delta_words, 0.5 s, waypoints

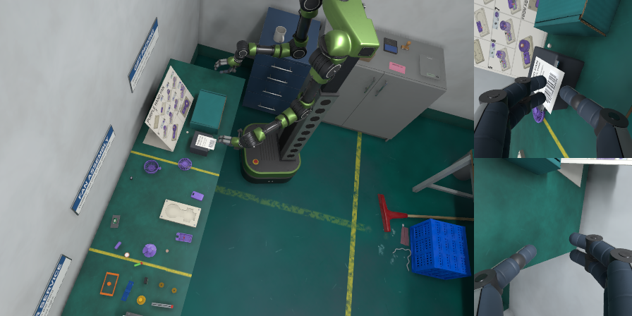R 130 1725 1480, -76 64 -6, -64 -77 -5, 40, tips 0 -29 146, 12 28 147, -12 28 147. L 157 1760 965, -82 49 30, 53 84 8, 16, tips 0 17 146, 12 -16 147, -12 -16 147. Base. Camera 2666, 13 89 43, 99 -14 0

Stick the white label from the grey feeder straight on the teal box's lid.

R right 1 tipaway 0 close 1t500500500i500501500m500501500 L right 2 down 2 near 4 tipnear 11 cw 6 tipleft 7 close 1t500500500i500500499m500500500 B500500500
